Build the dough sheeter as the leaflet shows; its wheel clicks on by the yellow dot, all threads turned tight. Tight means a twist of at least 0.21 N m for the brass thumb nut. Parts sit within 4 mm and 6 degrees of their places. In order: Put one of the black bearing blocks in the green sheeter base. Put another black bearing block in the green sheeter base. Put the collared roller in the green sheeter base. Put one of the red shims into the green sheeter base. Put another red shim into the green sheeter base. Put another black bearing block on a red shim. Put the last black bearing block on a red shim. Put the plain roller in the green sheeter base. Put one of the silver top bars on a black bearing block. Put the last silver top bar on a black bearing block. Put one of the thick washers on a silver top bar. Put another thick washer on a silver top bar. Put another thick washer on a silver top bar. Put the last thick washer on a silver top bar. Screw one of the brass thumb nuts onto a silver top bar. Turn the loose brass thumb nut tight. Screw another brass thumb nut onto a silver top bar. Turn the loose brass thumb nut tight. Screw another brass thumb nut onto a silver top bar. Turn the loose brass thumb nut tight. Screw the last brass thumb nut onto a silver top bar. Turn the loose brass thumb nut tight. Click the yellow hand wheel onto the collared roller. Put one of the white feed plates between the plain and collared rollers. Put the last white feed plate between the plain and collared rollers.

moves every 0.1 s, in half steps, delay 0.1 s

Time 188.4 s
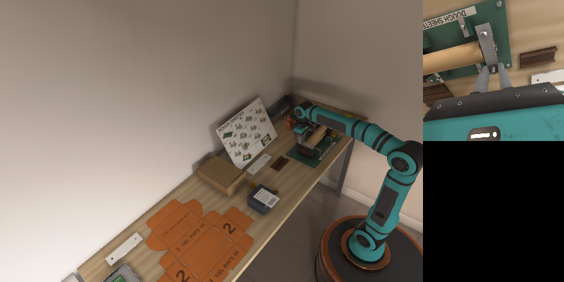C540 R601790569500600500429500429021

hold
hold
R501488499
R503468500
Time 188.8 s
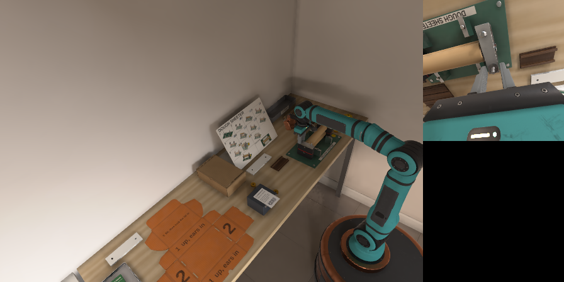C540 R601790569501600500429500429028

R516446513
R533428532
R557434559500500500505
R576456582
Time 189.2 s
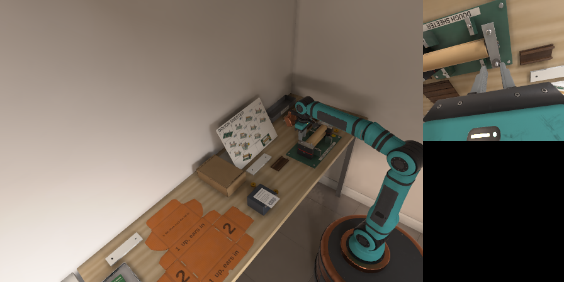C540 R603783572500600500429500429028

R591484596500500500500
R596502602
R598510603
R598514603
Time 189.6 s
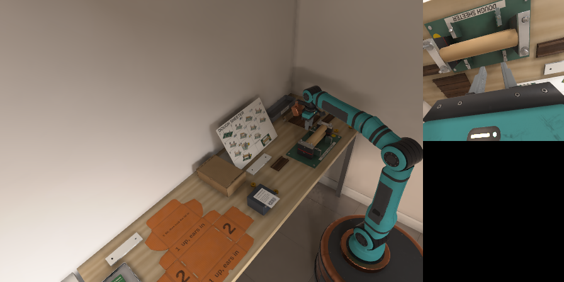C540 R617778587500600500429500429033

R596514605
R596514605
R596514605
R598514603
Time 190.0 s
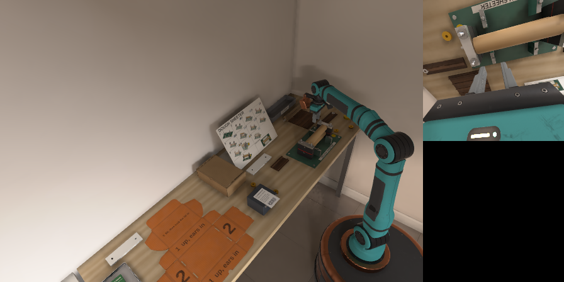C540 R634780606500600499429499429033

R598514603
R598514603
R598514603
R598514603
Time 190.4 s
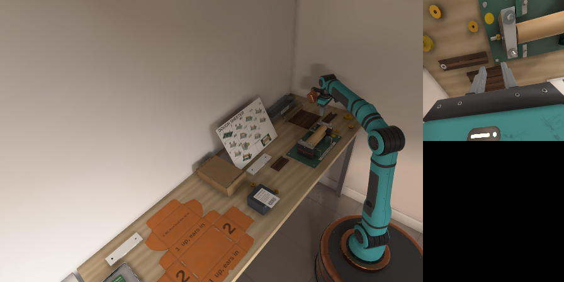C540 R651783625500600499429499429033

R596514605
R595514603
R595524600
R592540595
